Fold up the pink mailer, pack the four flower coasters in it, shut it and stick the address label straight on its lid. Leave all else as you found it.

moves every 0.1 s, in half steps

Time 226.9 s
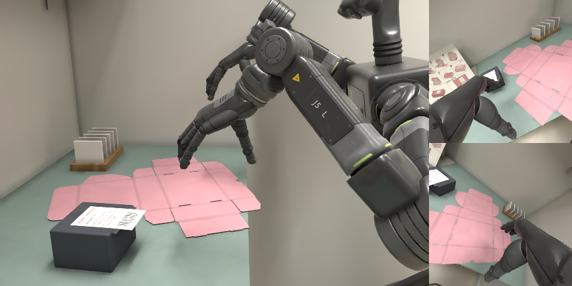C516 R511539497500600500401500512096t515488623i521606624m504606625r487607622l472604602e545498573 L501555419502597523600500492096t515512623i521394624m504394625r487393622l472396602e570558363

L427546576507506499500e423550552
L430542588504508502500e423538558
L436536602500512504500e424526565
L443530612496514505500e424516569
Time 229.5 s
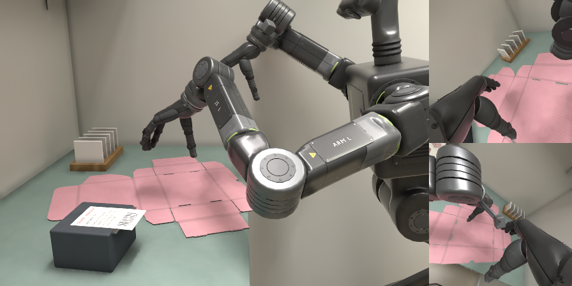C516 R512538497500600500401500512096t515488623i521606624m504606625r487607622l472604602e545498573 L473568478493600505593509464096t515512623i521394624m504394625r487393622l472396602e527561404

R506464501499500502500e504482497 L504462500e511490519
R506450501e508468497 L506448501501500503500e514476520
R506446501e509464495 L505446503e514472522
R502452501e509466495 L502452501e513472524
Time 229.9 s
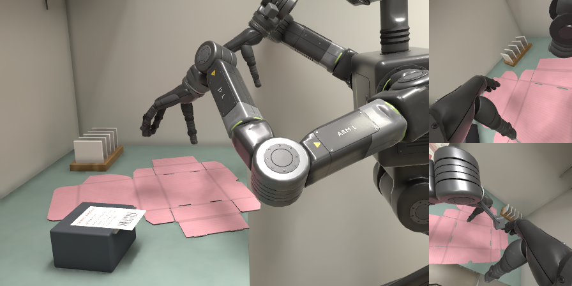C516 R512530497499600500401499512096t515488623i521606624m504606625r487607622l472604602e547492572 L474559478491599506593510464096t515512623i521394624m504394625r487393622l472396602e530556408

R497462501e506470496 L497462501499500497500e514474522
R496476503e504476500 L499476502e517480520
R498492504e500492500 L499494502e511500514
R501500503 L501502503e503508508
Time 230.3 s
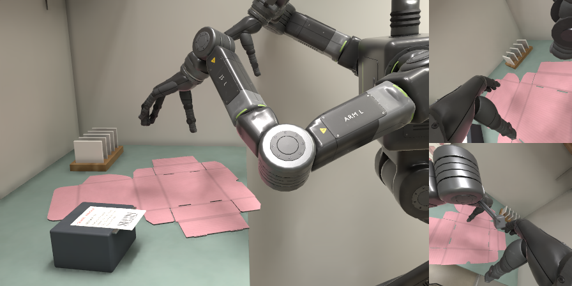C516 R512523497500600500401500512096t515488623i521606624m504606625r487607622l472604602e548487572 L473553478492600506593509464096t515512623i521394624m504394625r487393622l472396602e533553412

hold
R502494501500500500500
L504494500
R504496500 B500501500
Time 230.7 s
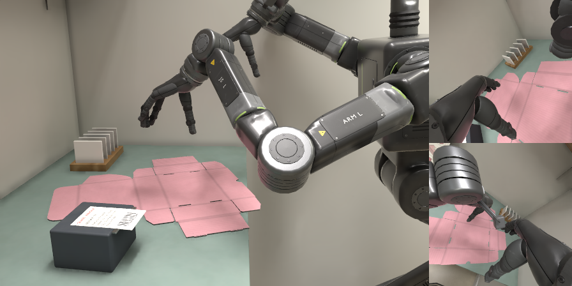C516 R511524498500600500401500512096t515488623i521606624m504606625r487607622l472604602e548487572 L473553478492600506593509464096t515512623i521394624m504394625r487393622l472396602e533553412

B500508500
B499521499
B498534498
B498544497
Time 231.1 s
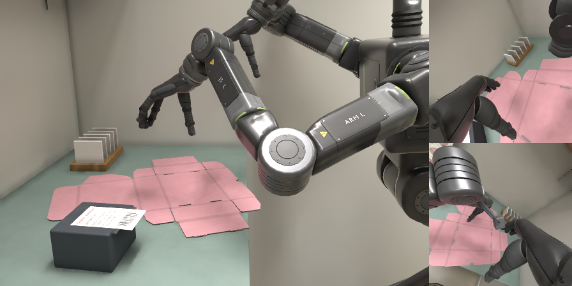C516 R511524491500600499401500512096t515488623i521606624m504606625r487607622l472604602e547487564 L472553472492600505593509464096t515512623i521394624m504394625r487393622l472396602e532553404

B498552497
B498554497
B498552497
B498548498
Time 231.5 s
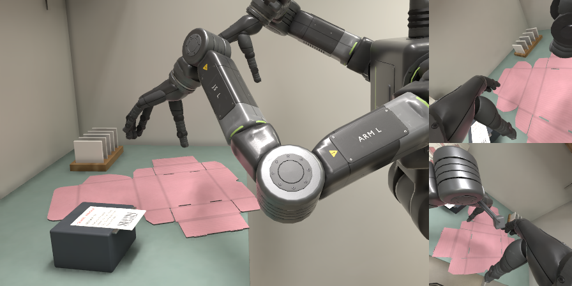C516 R509524467500600500401500513096t515488623i521606624m504606625r487607622l472604602e546487542 L470553448492600506592509463096t515512623i521394624m504394625r487393622l472396602e529553382

B499538498
B499527499
B500512499
hold
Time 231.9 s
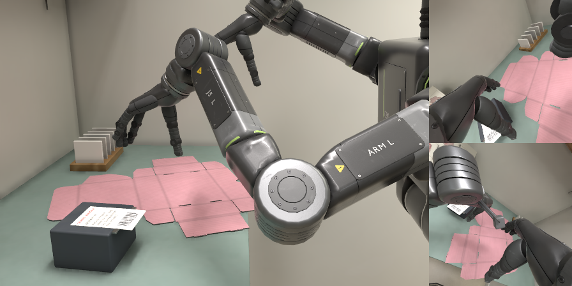C516 R508524455500600500401500514096t515488623i521606624m504606625r487607622l472604602e546487531 L469553436492600506592509463096t515512623i521394624m504394625r487393622l472396602e527553371

hold
hold
hold
hold
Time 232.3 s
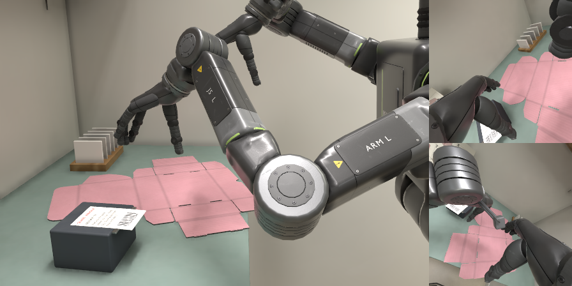C516 R508524457500600500401500514096t515488623i521606624m504606625r487607622l472604602e545487531 L469553438492600505592509462096t515512623i521394624m504394625r487393622l472396602e527553371

hold
hold
hold
hold
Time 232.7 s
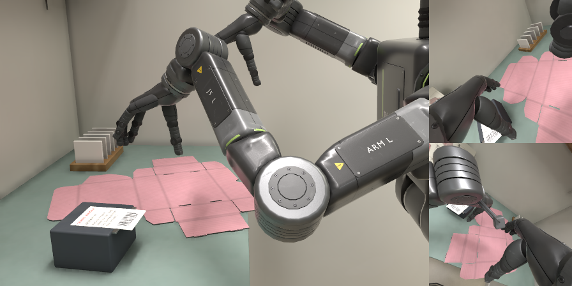C516 R508524456500600500401500514096t515488623i521606624m504606625r487607622l472604602e545487530 L469553437492600506592509462096t515512623i521394624m504394625r487393622l472396602e527553370

R504500497498500499500
R506504492493500496500
R510508485484500492500e498510508
R514510480477502489500e500508509
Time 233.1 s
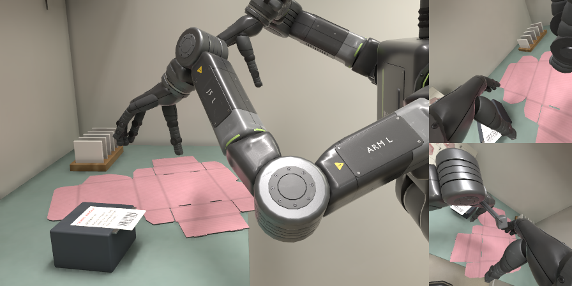C516 R509525454503600494401504513096t515488623i521606624m504606625r487607622l472604602e545488531 L469553437492600506592509462096t515512623i521394624m504394625r487393622l472396602e527553371

R518510473472502484500e498514513
R521510466465502481500e496522513
R525510459457506474500e496526518
R531504455451508469500e497526519
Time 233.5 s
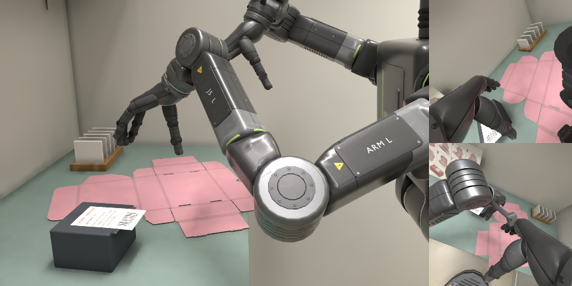C516 R513527447515595473403519513096t515488623i521606624m504606625r487607622l472604602e544492534 L469553438492600506592509462096t515512623i521394624m504394625r487393622l472396602e527553371

R534494450444512464500e497532523
R535484448440516459500e497540525
R534470450434520452500e499542529
R529456454432522444500e501544530
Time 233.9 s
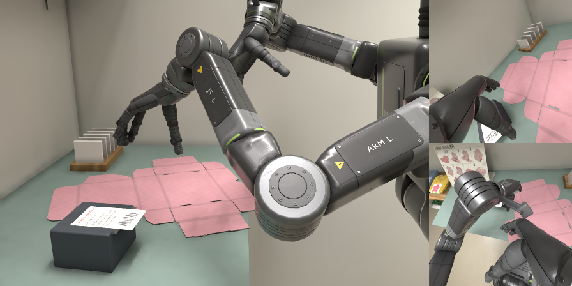C516 R521523432536561430417556506096t515488623i521606624m504606625r487607622l472604602e544500539 L469553438492600506592509462096t515512623i521394624m504394625r487393622l472396602e528553370

R520438463428526438500e506544534
R507424472425530430500e506546532
R493412488424532423500e508550533
R472406506423534416500e512550535
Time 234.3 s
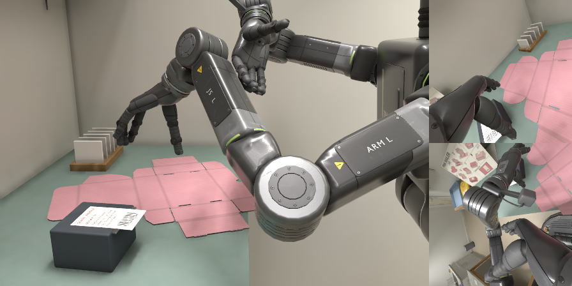C516 R523508425536505407449584485096t515488623i521606624m504606625r487607622l472604602e545509546 L469553438492600506592509462096t515512623i521394624m504394625r487393622l472396602e527553371

R451406527422536410500e515554534
R434412548420536405500e515556529
R419428565420532400500e515558528
R408446579420530396500
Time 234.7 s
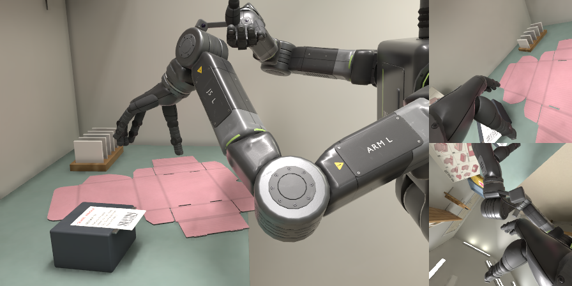C516 R507485435482437425506576435096t515488623i521606624m504606625r487607622l472604602e549520553 L469553438492600506592509462096t515512623i521394624m504394625r487393622l472396602e527554371

R405466585419526393500
R410488587417522392500
R418514585417518397500
R424534583414516398500e509550504
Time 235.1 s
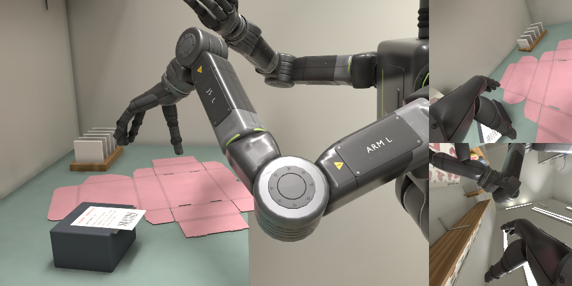C516 R484482455420446472528508404096t515488623i521606624m504606625r487607622l472604602e552530556 L469553438492600506592509462096t515512623i521394624m504394625r487393622l472396602e527553371

R429554581414514402500e510544503
R434566585415518409500e509544500
R429576599419528416500
R415588623427540422500e503550488
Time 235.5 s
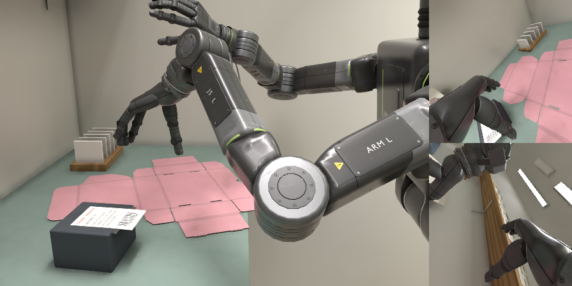C516 R467499475400506502495439421096t515488623i521606624m504606625r487607622l472604602e554539556 L469553438492600506592509462096t515512623i521394624m504394625r487393622l472396602e527554371

R406596646442550427500e499552479
R413606651460548431500e496550471
R432614638472538435500e496546471
R455620618478528440500e496542471
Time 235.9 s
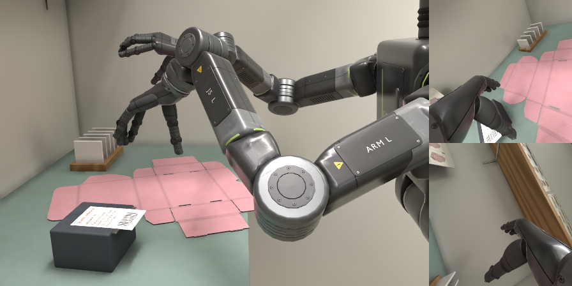C516 R449524507422558522439436454096t515488623i521606624m504606625r487607622l472604602e554549552 L469553438492600506592509462096t515512623i521394624m504394625r487393622l472396602e527553371

R477624596480518441500e498540472
R495622573478510445500e500536473
R508614551477504451500e501532476
R515606537477498455500e502528479
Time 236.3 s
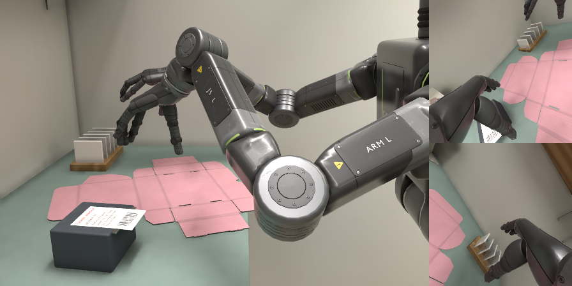C516 R448552524455588516413461469096t515488623i521606624m504606625r487607622l472604602e554557547 L469553438492600506592509462096t515512623i521394624m504394625r487393622l472396602e527553370

R520590523478494463500e503524481
R522576513481494471500e503522486
R522560506483494476500e502518487
R519544503486496482500e501512489
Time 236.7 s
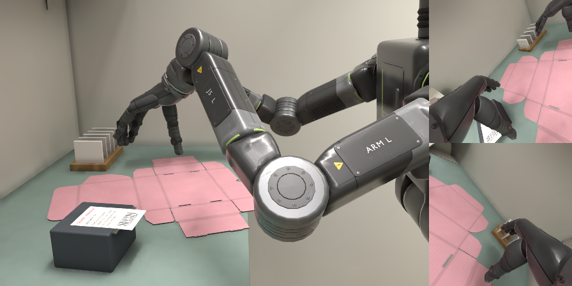C516 R453571527478597500407479469096t515488623i521606624m504606625r487607622l472604602e555563544 L469553438492600506592509462096t515512623i521394624m504394625r487393622l472396602e527554370

R513528500490496488500e502506492
R510516498495498493500e500504496
hold
R503498499
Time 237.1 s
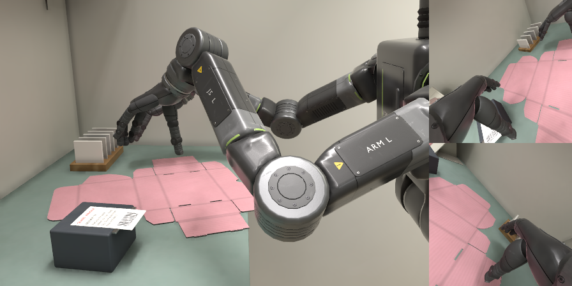C516 R455575526484599495407483469096t515488623i521606624m504606625r487607622l472604602e555564543 L469553438492600506592509462096t515512623i521394624m504394625r487393622l472396602e527554370

hold
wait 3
R503496499
R503494499
hold
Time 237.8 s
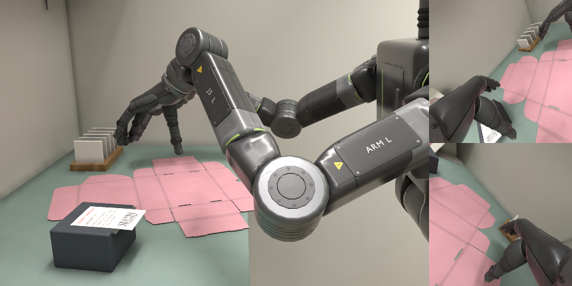C516 R455575526484598495407483469096t515488623i521606624m504606625r487607622l472604602e555564543 L469553438492600506592509462096t515512623i521394624m504394625r487393622l472396602e527553371

hold
hold
R506510501500502513500t500505501i500495501m500495500r500495500l500497502 L503538499501500503500t500495501i500505501m500505500r500505500l500503502
R511522501501504530500t500510501i500490501m500489500r500489500l500492504 L502580496501500507500t500490501i500510501m500511500r500511500l500508504
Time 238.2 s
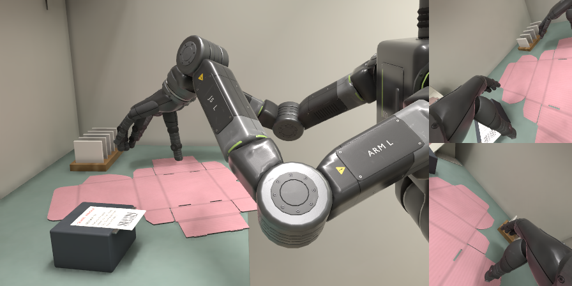C516 R456577527477597495408476470096t515490624i521603625m504604625r488604622l472603603e557566543 L469559438491599506592511462096t515509624i521397625m504396625r488396622l472397603e529555370

R515528501501506534500t500511501i500488501m500488500r500488500l500491505 L502596496501500507500t500489501i500512501m500512500r500512500l500509505
R513528500501508534500t500513500i500488500m500488500r500488500l501492504 L504594497501500507500t500487500i500512500m500512500r500512500l501508504
R512534499503512530500t500512500i500489500m500488500r500488500l501494503 L504594497501500507500t500488500i500511500m500512500r500512500l501507503
R509538495505516527500t500512500i500489500m500488500r500488500l501491502 L501588498501498507500t500488500i500511500m500512500r500512500l501509502
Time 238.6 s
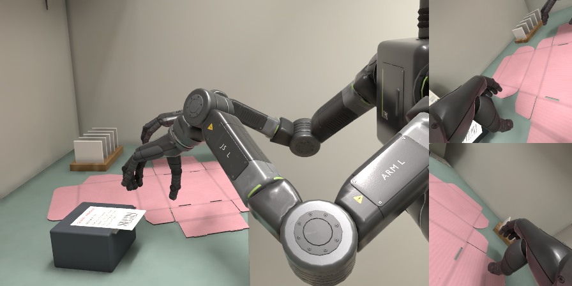C516 R457583527454589499414455476067t515506624i521587625m504588625r488588622l473593608e570579543 L469580437486599506591516463066t515494624i521413625m504412625r488412622l473408608e537567365

R496526485507522512500t500514500i500488500m500488500r500488500l500489502 L501556498t500486500i500512500m500512500r500512500l500512502
R479508479508526497500t500512500i500489500m500488500r500489500l500489501 L501518498501500503500t500488500i500511500m500512500r500511500l500512500
R464486482506522483500t500511499i500496499m500498499r500495500 Lt500490499i500504499m500502499r500505500l500506500
R457476492504514473500t500498500i500499500m500499500l500499500 Lt500502500i500501500m500501500l500500499
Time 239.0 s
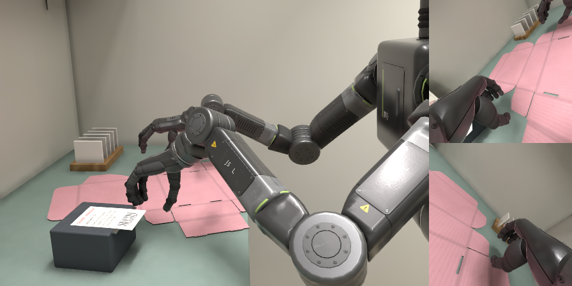C516 R452584524459591510409460488042t515520624i521577625m504578625r488577622l473580609e567582534 L469585437484598507591517463042t515480624i521424625m504422625r488423622l473420609e540571364

R452476503500504469500t500501500i500498500m500498500r500498500l500496500 Lt500499500i500502500m500502500r500502500l500503500
R453488510494492471500t501512498i500491499m500494499 Lt501488498i500509499m500506499l500503500
R460496514492482476500t500501500i500498500m500499500l500499500 Lt500499500i500502500m500501500
R467502513488476483500t500506500i500497500m500498500l500499500 Lt500494500i500503500m500502500
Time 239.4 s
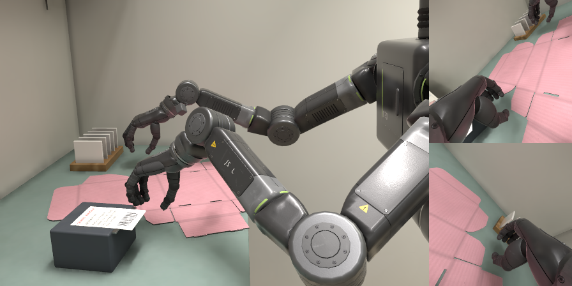C516 R442583526478598505404480482034t516524624i521572625m504575625r488575622l473578610e551566532 L469585437484598507591517463035t516476624i521428625m504425625r488425622l473423609e540571364

R470506512487472489500t499494501i500503501m500500501 Lt499506501i500497501m500500501
R474506512488472492500
R486502506491484496500
hold
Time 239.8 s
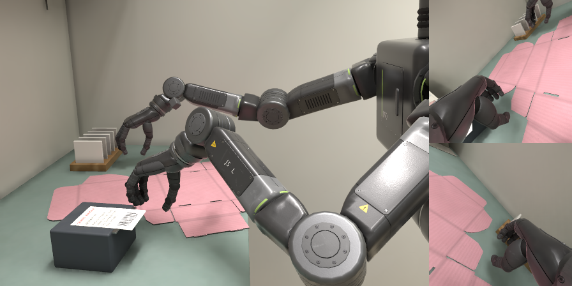C516 R438585527484599494407483468039t515520624i521574626m504574625r488575622l473577609e543553531 L469585437484598507591517463039t515480624i521426626m504426625r488425622l473423609e540571364

hold
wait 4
L501498498
hold
hold
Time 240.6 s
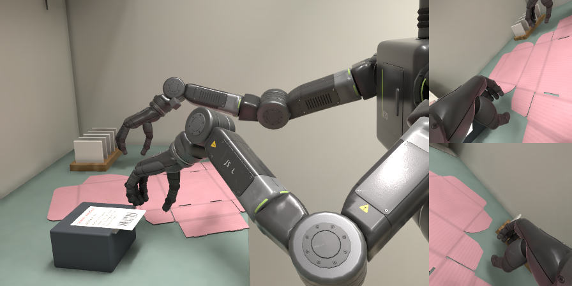C516 R438585527484598494407483469039t515520624i521574626m504574625r488575622l473577609e543553531 L469585437484598507591517463039t515481624i521426626m504426625r488425622l473423609e540571364

hold
R505530503 L502530505
R509558504 L505558509
R507554504 L505554507
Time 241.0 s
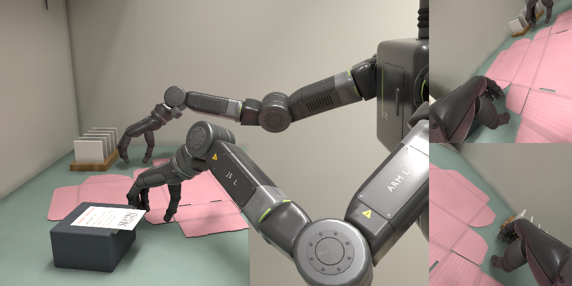C516 R439593528484599494407483469039t515520624i521574626m504574625r488575622l473577609e544556530 L469593438484599507591517463039t515481624i521426626m504426625r488425622l473423609e543574365

R504528500 L505530504
L504512502
R504508497
hold
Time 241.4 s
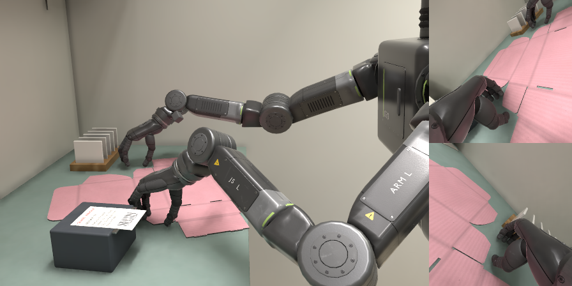C516 R439595528483598494407482469038t514521624i521574626m504574625r488575622l473577609e545557530 L469594438484598507591518463038t514479624i521426626m504426625r488425622l473423609e544575365

R500508500500498500500t502498501 Lt502502501
Rt502498501
R503508499t502498501
Lt502502501
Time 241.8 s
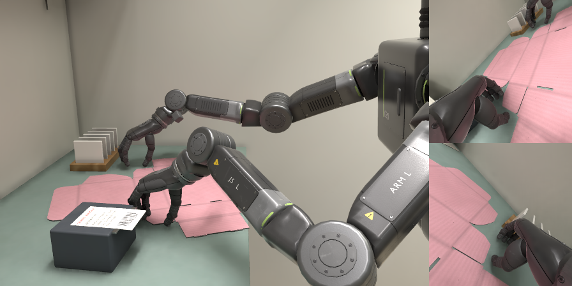C516 R439594528483598494407482468038t514521624i521574626m504574625r488575622l473577609e544556530 L469594438484598507591517463039t514480624i521426626m504426625r488425622l473423609e543575365

Rt502497501
Rt503497500 Lt503503501
R507506499 L505508504
R513504497t503496500 L509506509
R518502495 L512504512
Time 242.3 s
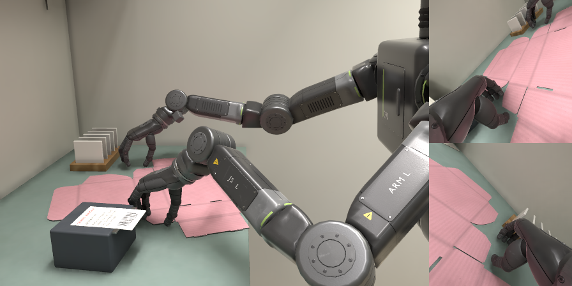C516 R440595528483598494407482468038t515521624i521574626m504574625r488575622l473577609e545558530 L469594439484599507591517463039t513480624i521426626m504426625r488425622l473423609e543575366

R518500495 L514502512
Rt502495501 L512502508t505504500
Rt501496501
R504500500t500496501 L504502502500500500500
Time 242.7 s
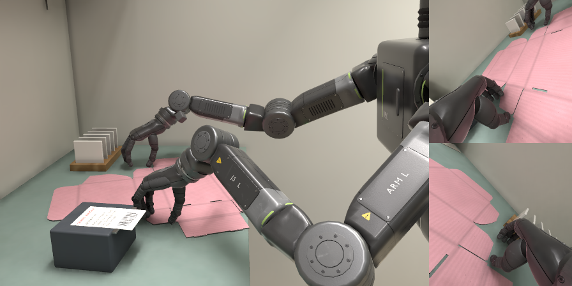C516 R441594527483598494407482468040t517519624i521574626m504574625r488575622l473577609e547561531 L471594441484598507591517463039t515480625i521426626m504426625r488425622l473423609e543575366

hold
B499500500
Rt499497500 B491499500
Lt501503501 B476498500
